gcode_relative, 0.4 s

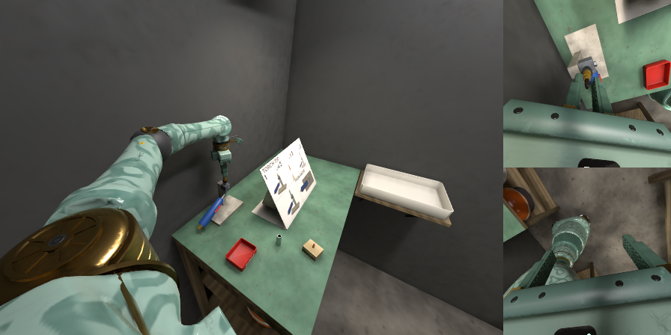R 314 -266 1237, 0 0 -100, 0 -100 0, 110. L 440 633 1076, 0 0 -100, -33 -94 0, 17. Base. Head 48 31. Camera 95 67 1502, 57 63 -52, 74 -67 0

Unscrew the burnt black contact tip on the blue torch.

T2 G91 G1 X-0.2 Y0.4 Z-0.2 A-0.1 B0.0 C-10.0 S16.8
